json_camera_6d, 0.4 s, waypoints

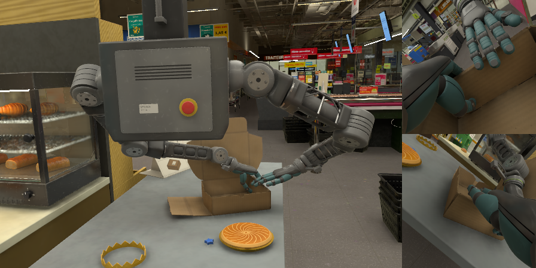R 308 248 1352, -24 95 18, -97 -24 0, 29, tips 55 104 74, 27 143 97, 4 153 102, -17 145 98. L 226 241 1443, 28 93 22, -94 31 -13, 21, tips 15 -35 121, 21 -70 126, 4 -70 126, -13 -71 122. Base. Camera 1344, -4 -98 -17
{"right": {"position": [0.308, 0.248, 1.352], "rotation": [-0.039, 0.175, -0.984, -0.970, -0.244, -0.005], "gripper": 0.029, "thumb": [0.055, 0.104, 0.074], "index": [0.027, 0.143, 0.097], "middle": [0.004, 0.153, 0.102], "ring": [-0.017, 0.145, 0.098]}, "left": {"position": [0.226, 0.241, 1.443], "rotation": [0.186, 0.168, -0.968, -0.941, 0.314, -0.126], "gripper": 0.021, "thumb": [0.015, -0.035, 0.121], "index": [0.021, -0.070, 0.126], "middle": [0.004, -0.070, 0.126], "ring": [-0.013, -0.071, 0.122]}, "base": [0.000, 0.000, 0.000]}

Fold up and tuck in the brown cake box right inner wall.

{"right": {"position": [0.307, 0.248, 1.351], "rotation": [-0.039, 0.174, -0.984, -0.970, -0.244, -0.004], "gripper": 0.029, "thumb": [0.056, 0.104, 0.074], "index": [0.026, 0.144, 0.097], "middle": [0.004, 0.153, 0.102], "ring": [-0.018, 0.144, 0.098]}, "left": {"position": [0.227, 0.251, 1.443], "rotation": [0.185, 0.167, -0.968, -0.941, 0.316, -0.125], "gripper": 0.004, "thumb": [0.018, -0.055, 0.113], "index": [0.020, -0.051, 0.120], "middle": [0.005, -0.059, 0.122], "ring": [-0.012, -0.065, 0.120]}, "base": [0.000, 0.000, 0.000]}
